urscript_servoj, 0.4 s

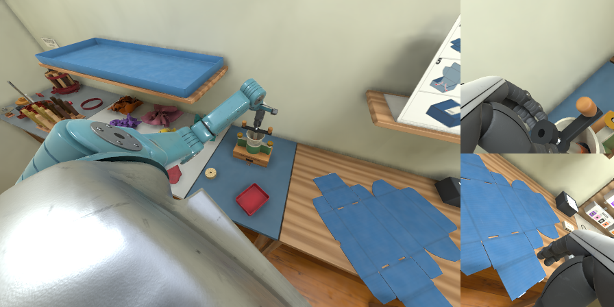R joints -13 42 9 115 36 -63 12, 385 -397 155, 0 0 -100, 100 0 0, 96, tips 15 -12 123, 21 106 124, 4 106 125. L joints 36 32 -14 88 17 -83 33, 566 386 244, 0 0 -100, -91 -41 0, 28, tips 15 -24 124, 24 -67 125, 6 -67 125. Torso joints 447. Base. Head 47 50. Camera 82 56 699, 44 47 -77, 73 -68 0
servoj([-0.2276, 0.7346, 0.1510, 2.0151, 0.6284, -1.0959, 0.2118]) # right
rq_move(0) # right
set_thumb([0.015, -0.012, 0.123]) # right
set_index([0.021, 0.106, 0.124]) # right
set_middle([0.004, 0.106, 0.125]) # right
servoj([0.6306, 0.5540, -0.2450, 1.5373, 0.2923, -1.4539, 0.5713]) # left
rq_move(180) # left
set_thumb([0.015, -0.024, 0.124]) # left
set_index([0.024, -0.067, 0.125]) # left
set_middle([0.006, -0.067, 0.125]) # left
set_torso([0.447])
set_base([0.000, 0.000, 0.0000])
set_head([0.8186, 0.8726])

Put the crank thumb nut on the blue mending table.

servoj([-0.2289, 0.7354, 0.1528, 2.0181, 0.6290, -1.0975, 0.2129]) # right
servoj([0.5117, 0.6017, -0.2101, 1.7610, 0.2719, -1.5822, 0.6978]) # left
rq_move(219) # left
set_thumb([0.016, -0.032, 0.123]) # left
set_index([0.023, -0.065, 0.124]) # left
set_middle([0.006, -0.062, 0.124]) # left
set_base([0.000, 0.000, 0.0005])
set_head([0.8163, 0.8723])
